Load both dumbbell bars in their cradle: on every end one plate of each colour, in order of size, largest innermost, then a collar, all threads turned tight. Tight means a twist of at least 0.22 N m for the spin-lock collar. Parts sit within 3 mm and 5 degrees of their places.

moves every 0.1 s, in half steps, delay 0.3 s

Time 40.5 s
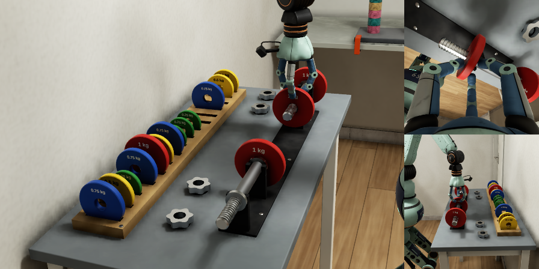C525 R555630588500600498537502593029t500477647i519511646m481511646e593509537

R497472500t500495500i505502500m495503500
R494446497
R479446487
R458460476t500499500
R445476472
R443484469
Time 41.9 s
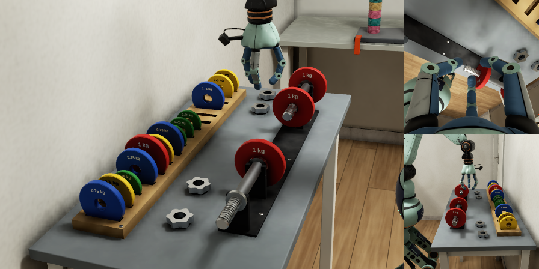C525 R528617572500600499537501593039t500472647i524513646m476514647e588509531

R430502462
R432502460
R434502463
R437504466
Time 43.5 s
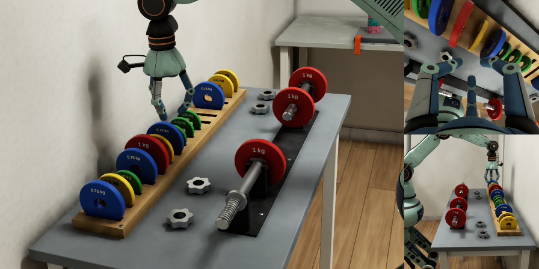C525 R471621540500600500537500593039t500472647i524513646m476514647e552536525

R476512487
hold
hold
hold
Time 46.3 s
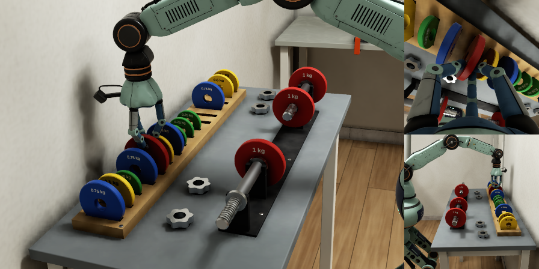C525 R460634534500600500537500593006t500480646i505504645m495504645e543548524

R539408465
R542420457
R538442458
R533456454
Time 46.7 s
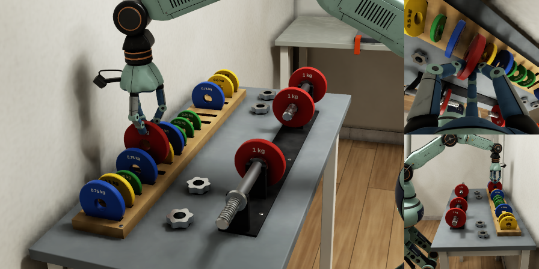C525 R464620530500600500537500593006t500479646i505504645m495504645e549539521

R534458448
R535462441
R537464437
R534468434
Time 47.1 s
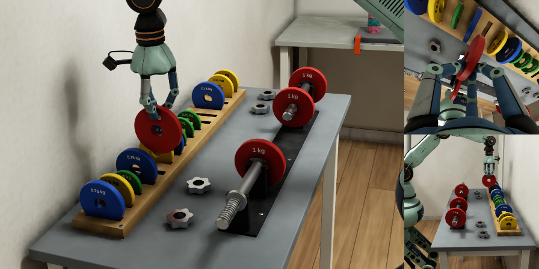C525 R472610520500600500537500593006t500479646i505504645m495504645e557528517

R533472433
R531478437
R530480438
R530482436
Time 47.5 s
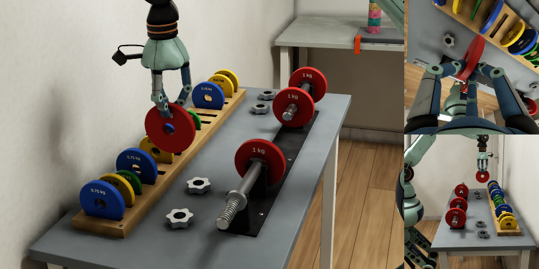C525 R479605506500600500537500593006t500479646i505504645m495504645e564522512

R531486429
R531488426
R531490429
R528492434
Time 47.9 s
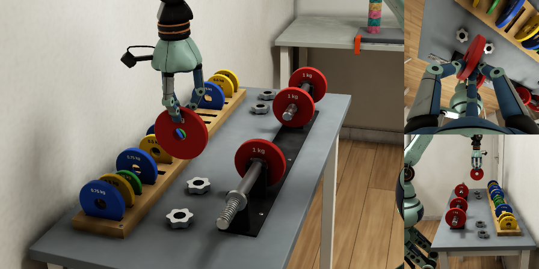C525 R485602492500600500537500593006t500479646i505504645m495504645e569518508

R525494437500500500500
R525498434
R527502430
R527506430
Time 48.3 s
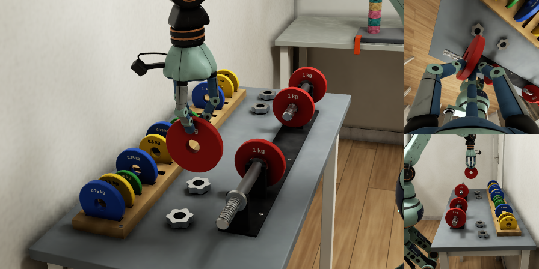C525 R492602477500600500537500593006t500479646i505504645m495504645e572516503

R525510431
R525514434
R524516438
R521520444
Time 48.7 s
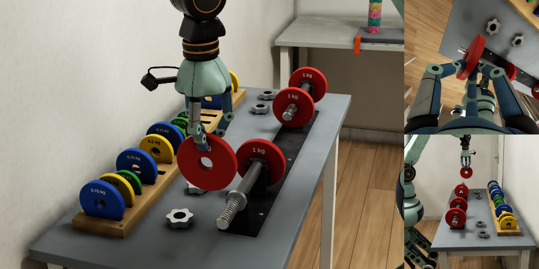C525 R497605461500600501537500593006t500479646i505504645m495504645e573516497

R518526447
R514536454
R512542463
R509544478
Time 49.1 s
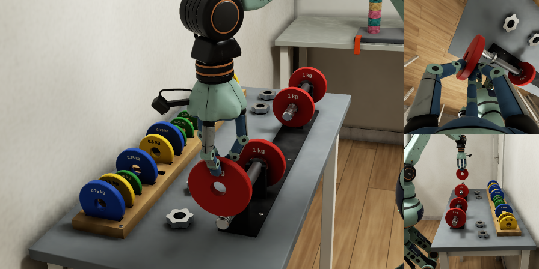C525 R502611448500600500537500593006t500479646i505504645m495504645e572518492

R506540489
R502522496
R501502499
hold
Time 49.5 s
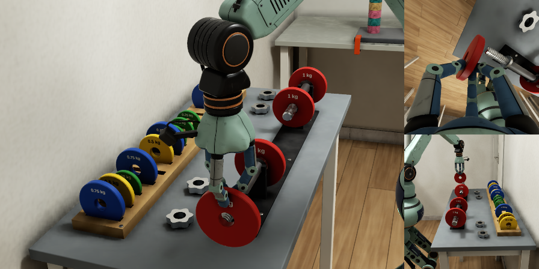C525 R504621442500600500537500593006t500479646i505504645m495504645e569521487

hold
hold
hold
R491510517
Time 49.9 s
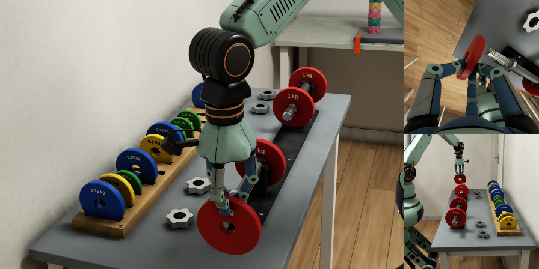C525 R504622442500600500537500593006t500479646i505504645m495504645e569522487

R482524531497500500500
R479530539
R482526539
R494516534499500501500
R504502524
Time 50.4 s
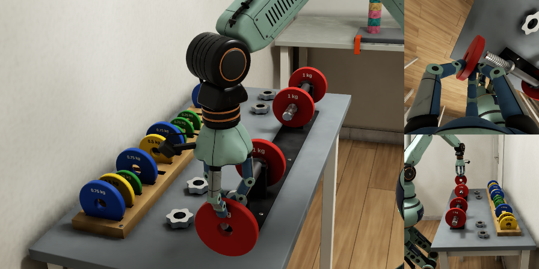C525 R501627446500600499537501593006t500479646i505504645m495504645e566523489

R510492519
R508492517
R508492520
R508494523
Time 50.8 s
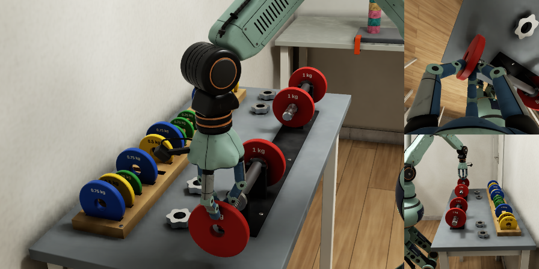C525 R500631453500600498537502593006t500479646i505504645m495504645e566523491

R513494531
R519492540
R520492544
R519494546
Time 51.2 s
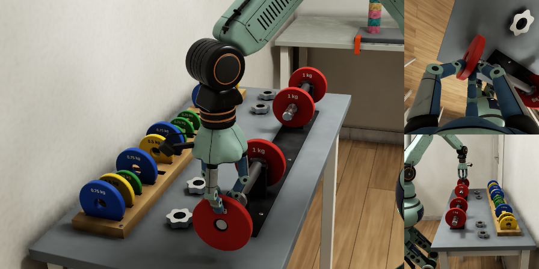C525 R502631457500600498537502593006t500479646i505504645m495504645e567521494

R517494544
R516494540
R511494523
R504494507
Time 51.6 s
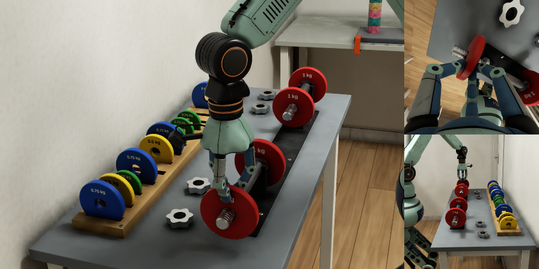C525 R506630467500600498537502593006t500479646i505504645m495504645e571517499

hold
hold
R500498500t500522489i476485479m524485480
Rt500508497i491494494m509494494
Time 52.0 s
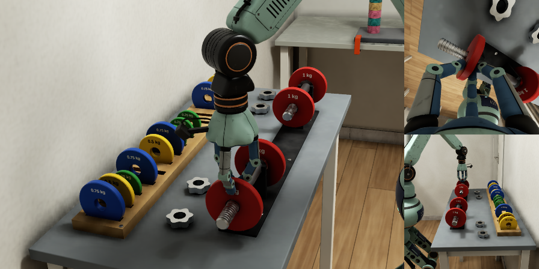C525 R508630471500600498537502593006t500479646i505504645m495504645e572516501

Rt500499500i501500500m499500500
Rt500497500i502501500m497501500
Rt500496500i504502500m496502500
Rt500494499i511506500m490505500
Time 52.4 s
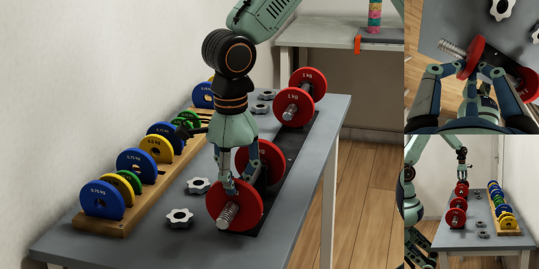C525 R507630471500600498537502593008t500478646i505505646m494505645e572516501

Rt500495500i511505501m489505501
Rt500501500
Rt500506500i505502500
Rt500506500
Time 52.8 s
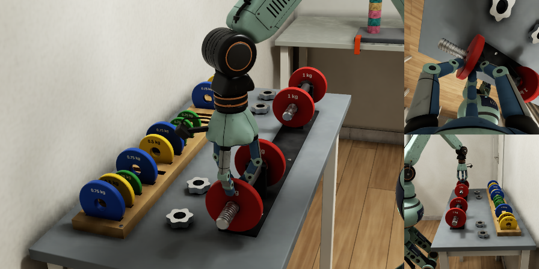C525 R507630471500600498537502593022t500472646i513509646m487508646e572516501

hold
hold
R500476500
R499454501t500497500i504502500m496502500
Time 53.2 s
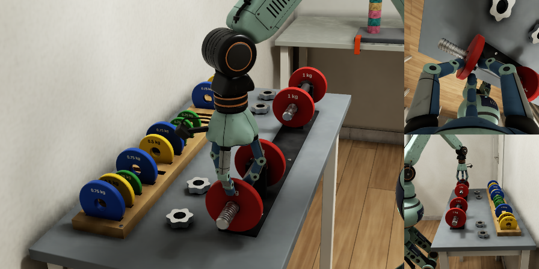C525 R507630471500600498537502593029t500476646i519511646m481511647e572516501

R483456505t500496500
R464470509
R452482513t500499500
R445486514
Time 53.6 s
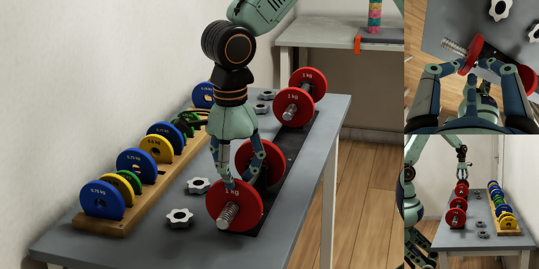C525 R507624471499600498537502593033t500475647i521513646m479512647e574514502

R442492514
R443494513
R442494514
R440496516
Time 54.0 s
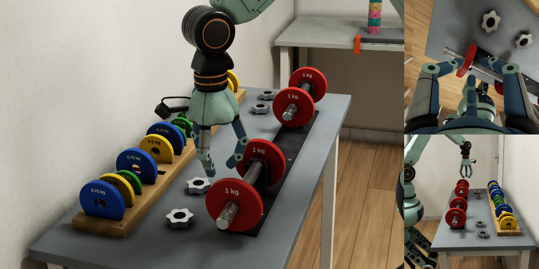C525 R496620474500600498537502593037t500473647i523514646m477513647e568519502

R440498516
R440498516
R437498516501500501500
R435500516
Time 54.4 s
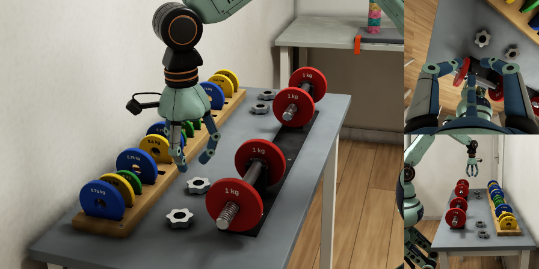C525 R483619477500600498537501593037t500473647i523514646m477513647e560525501

R435502516
R435504516
R437504516
R437506516
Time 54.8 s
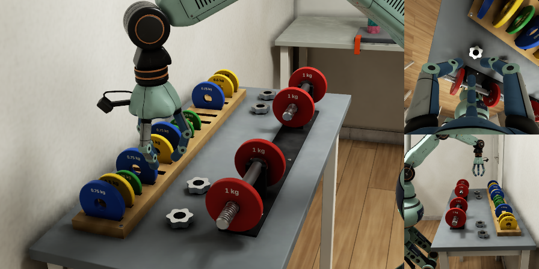C525 R470619481500600499537501593037t500473647i523514646m477513647e551536500

R439508514
R440512513
R455512510
R479508507
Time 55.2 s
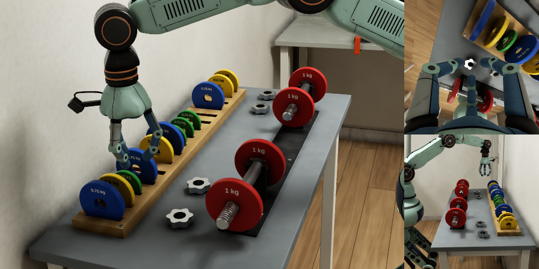C525 R456620484500600499537501593037t500473647i523514646m477513647e540553500

Re486554494
Re492534494
Re492534494
Re492534494
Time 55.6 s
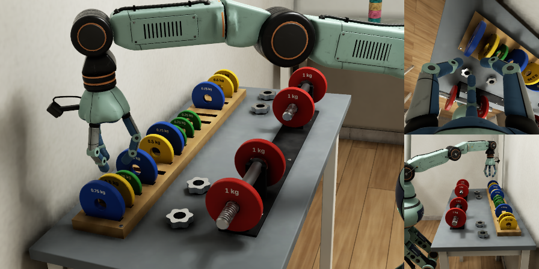C525 R448622486500600499538501593037t500473647i523514646m477513647e534569499

Re492536494
Re492536494
hold
R503500497 B501500500
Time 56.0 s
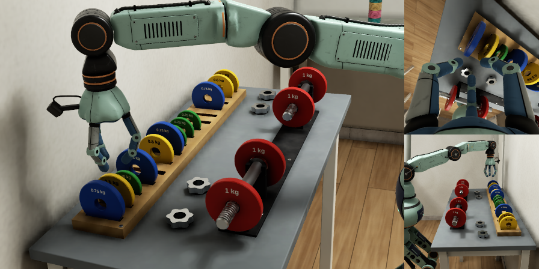C525 R449622486500600499538501593037t500473647i523514646m477513647e534569499

R509500495501500499500 B504499500
R513500493 B508499500
R516502493 B510498500
R519500490 B512498500
R523498486 B513498500
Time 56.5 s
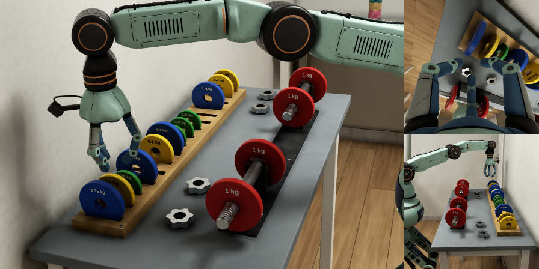C525 R449622486500600500537500593037t500473647i523514646m477513647e535564499

R524500485 B514498500
R523502486 B514498500
R521500488 B512498500
R520498489 B510498500
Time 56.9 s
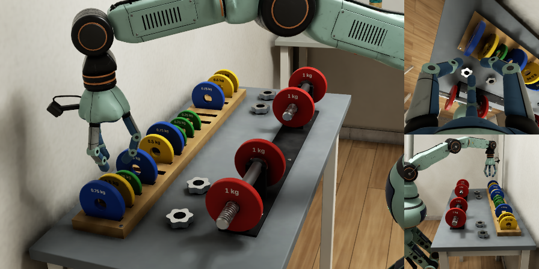C525 R449622486500600500537500593037t500473647i523514646m477513647e534553502

R516498490 B508499500
R510500496 B506499500
R503500497
hold
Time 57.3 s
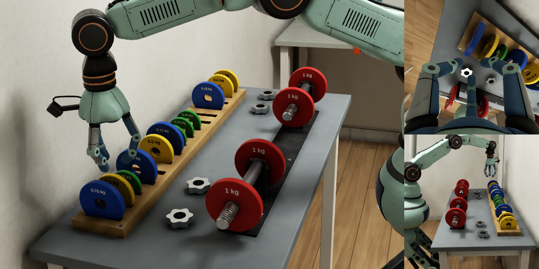C525 R449622486500600500537500593037t500473647i523514646m477513647e533547504

hold
hold
hold
hold
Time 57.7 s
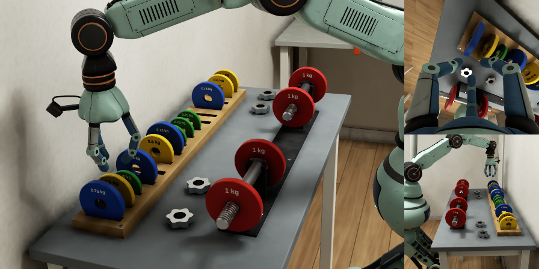C525 R449622486500600500537500593037t500473647i523514646m477513647e533547505

hold
R489494503
R477492505
R473506507
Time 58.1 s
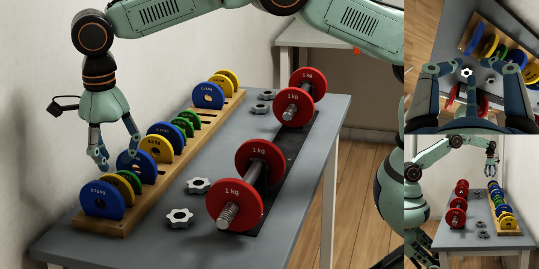C525 R448622486500600500537500593037t500473647i523514646m477513647e533547505

R473522507
R479532507
R486532503
R493520501
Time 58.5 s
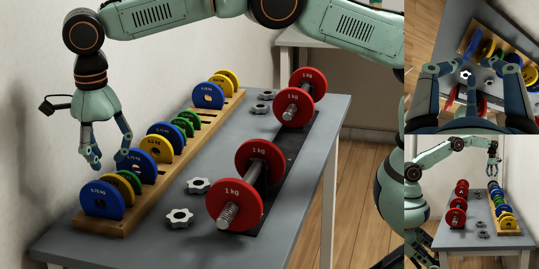C525 R443623487500600500537500593037t500473647i523514646m477513647e528556504

hold
hold
hold
R499520499
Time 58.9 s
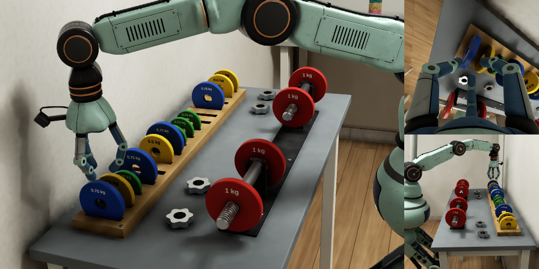C525 R441627488500600500537500593037t500473647i523514646m477513647e527560504

R499538499t500505500i496498500m504498500
R499546499
R499540499t500505500i496498500m504497500
R500524500t500505500i496498500m504497500
R500508500t500505500i496497500m504497500
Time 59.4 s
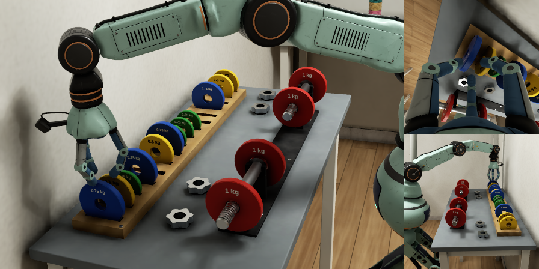C525 R441632488500600500537500593033t500476647i522513646m479512647e526562504

Rt500500499i496497500m505498500
Rt500498500i496497500m505498500
Ri496498500m500500499
Ri496498500m498501500
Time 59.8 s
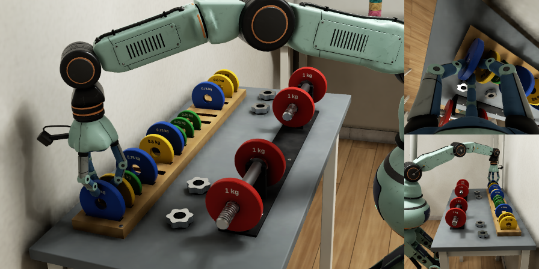C525 R441637488500600500537500593022t500481647i517510646m483509647e526563504

Ri496498500
Ri496497500
Ri496497500
Rt500507497i494496496m507496496
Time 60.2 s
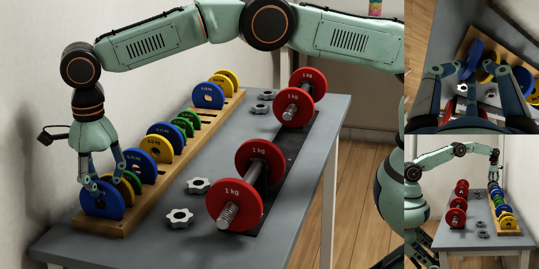C525 R441637488500600500537500593020t500478647i513507647m485509646e526562504

Rt500518491i481489486m521488487
Rt500527485i472482475m530482477
Rt500529482i474481475m525484479
Rt500528483i476481477m524484479
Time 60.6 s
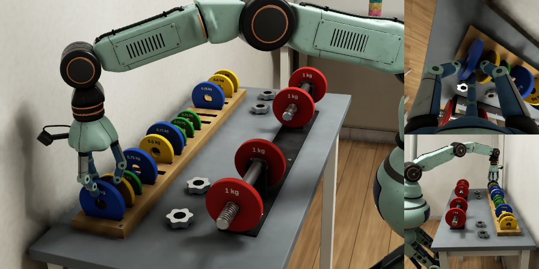C525 R441637488500600500537500593013t500480646i508506646m488507645e526563504

Rt500527484i474482475
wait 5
R500496500
hold
hold
R500468500
R503442497
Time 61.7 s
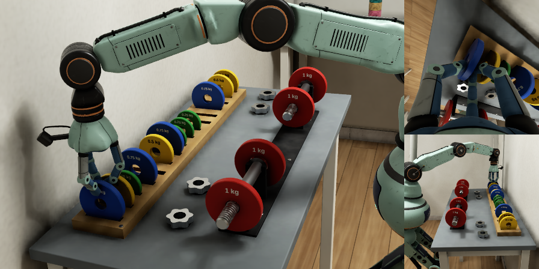C525 R441637488500600500537500593006t500482645i504506643m494506642e526563504

R520438486
R539452474
R549466464
R552478461
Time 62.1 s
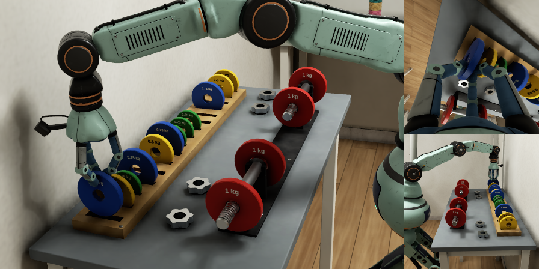C525 R442629486500600500537500593006t500482645i504506643m494506642e527558503

R552486461
R552486461
R553488460
R556488460
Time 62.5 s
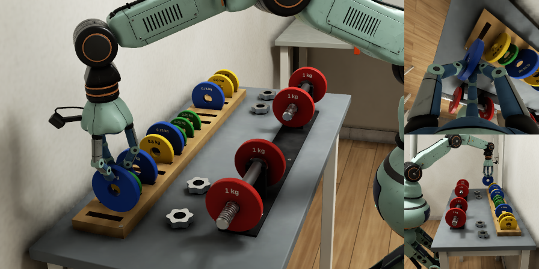C525 R453624478500600500537500593006t500482645i504506643m494506642e535544501

R557490459
R559490457
R559492457
R560492456
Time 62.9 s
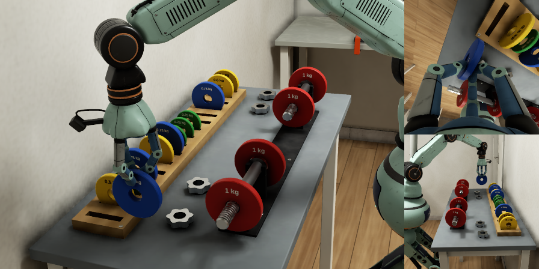C525 R465623469500600500537500593006t500482645i504506643m494506642e543534499

R559492457
R556492460
R556494460
R555494462
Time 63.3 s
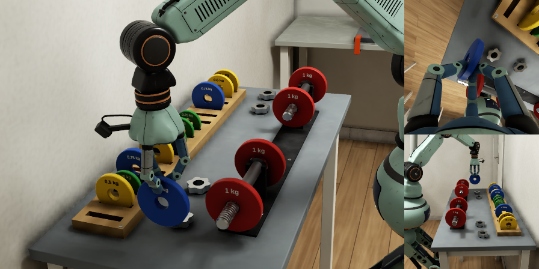C525 R478622460500600500537500593006t500482645i504506643m494506642e550527497

R553494463
R553496463
R554498464
R553498466500500500500
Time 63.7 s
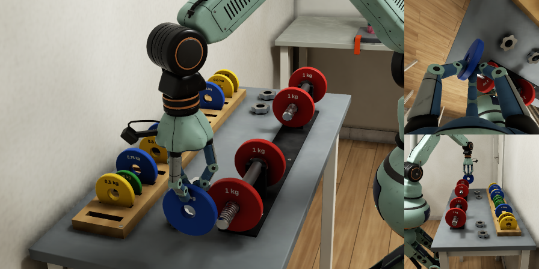C525 R490622451500600500537500593006t500482645i504506643m494506642e556522495

R547502471
R537504478
R523500489
hold
